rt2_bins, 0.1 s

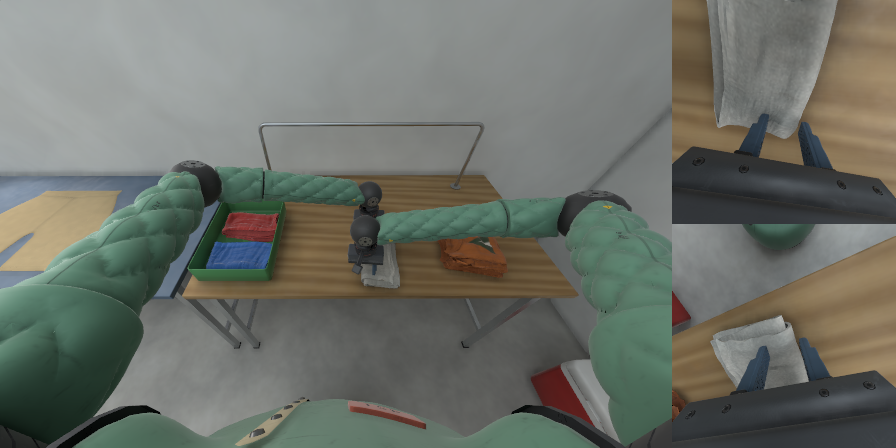R 569 -108 43, -2 -11 -99, 15 98 -11, 42. L 734 -135 42, -1 -10 -99, 16 98 -11, 42. Base. Head 0 46. Camera 146 -3 729, 69 0 -73, 0 -100 0

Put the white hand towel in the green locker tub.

0 128 128 125 128 128 128 157 128 128 124 128 128 128 157 128 128 128 128 128
